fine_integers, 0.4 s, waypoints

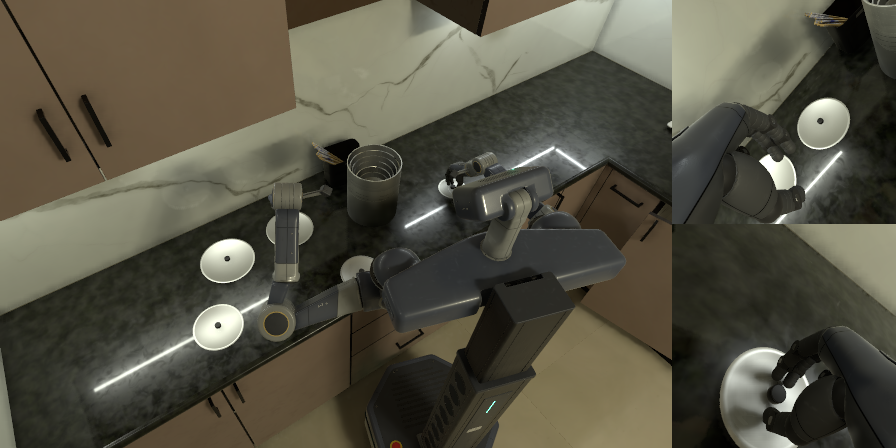R 664 -276 24, 0 0 -100, 99 13 0, 27, tips 15 24 125, 24 67 125, 7 67 125, -10 40 66, -22 39 60. L 398 410 338, 0 0 -100, -100 0 0, 33, tips 15 -22 125, 24 -71 125, 6 -71 126, -10 -40 66, -21 -39 59. Base. Camera -465 487 1321, 63 -15 -77, -26 -97 -2
66374,-27579,2403,-20734,-23576,9,2747,1534,2443,12453,2377,6675,12533,658,6705,12547,-998,4023,6596,-2162,3871,5969,39842,40974,33765,22237,-22176,20,3306,1453,-2248,12459,2419,-7057,12545,608,-7052,12552,-982,-4014,6579,-2143,-3879,5933,0,0,0

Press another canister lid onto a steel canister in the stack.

66359,-27538,2401,-20735,-23571,2,1240,1540,3242,12456,2378,5858,12537,657,5787,12551,-1002,4034,6551,-2138,3866,5972,39848,41024,33740,22238,-22178,17,3340,1473,-2201,12458,2413,-7146,12550,610,-7116,12548,-991,-4113,6524,-2121,-3882,5938,16,-33,-1
